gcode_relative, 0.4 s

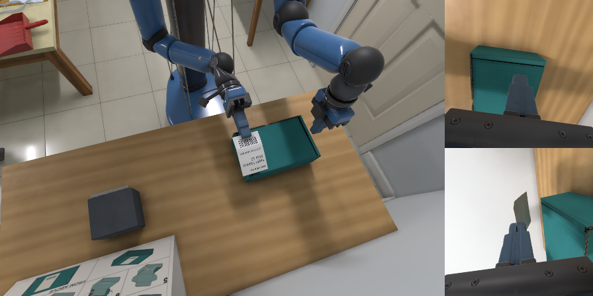R 570 -182 146, 96 -25 -13, -13 4 -99, 0. L 665 5 146, 14 -4 -99, 95 -27 14, 0. Base. Camera 731 -400 699, -27 24 -93, 54 84 6

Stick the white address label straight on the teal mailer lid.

T1 G91 G1 X7.8 Y77.0 Z-7.6 A-0.3 B0.4 C-0.3 S0.0
T2 G91 G1 X3.3 Y-44.1 Z-3.4 A-0.6 B-1.5 C0.5 S0.3
